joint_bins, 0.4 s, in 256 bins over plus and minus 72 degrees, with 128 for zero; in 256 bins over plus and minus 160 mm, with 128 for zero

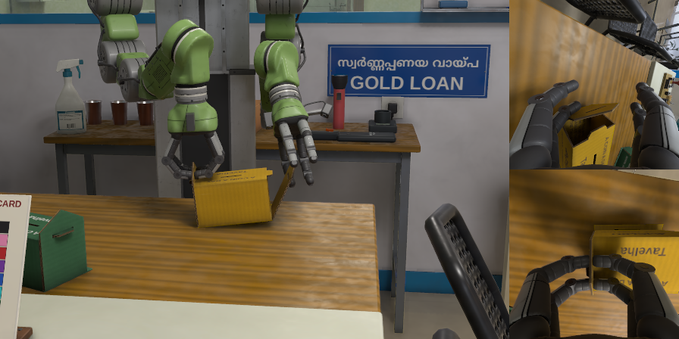R joints -24 15 55 45 119 151 53, 541 19 85, -1 3 -100, 1 100 3, 0, tips 18 -9 130, 18 4 130, -18 4 128, -18 -11 129. L joints -4 -27 54 98 23 -108 -142, 534 218 94, 59 16 -79, 80 0 60, 86, tips 18 71 148, 18 -31 150, -18 -29 148, -18 69 149. Torso joints 624. Base. Camera 1882 120 442, -97 1 -25, 1 100 -1

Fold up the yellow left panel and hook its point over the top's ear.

128 128 128 128 128 128 128 0 128 128 128 128 128 128 128 128 128 128 128 128 127 130 138 120 147 113 137 174 128 128 128 128 128 128 128 128 128 128 128 128 128 128 128 128
